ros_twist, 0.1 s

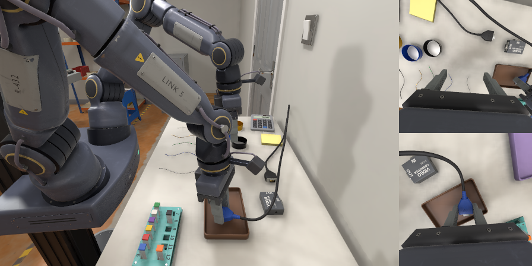R 436 -270 38, 11 -7 -99, -47 -88 1, 33. L 503 -48 131, 9 -1 -100, -7 -100 0, 88. Base. Camera 373 -613 426, 5 88 -47, 100 -7 -3

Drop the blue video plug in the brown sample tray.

right_twist: {linear: {x: -0.008, y: -0.002, z: -0.018}, angular: {x: 0.00, y: 0.00, z: 0.00}}
right_gripper: {position: 0.054}
left_twist: {linear: {x: 0.000, y: 0.000, z: 0.000}, angular: {x: 0.00, y: 0.00, z: 0.00}}
left_gripper: {position: 0.088}
cmd_vel: {linear: {x: 0.000, y: 0.000}, angular: {z: 0.00}}
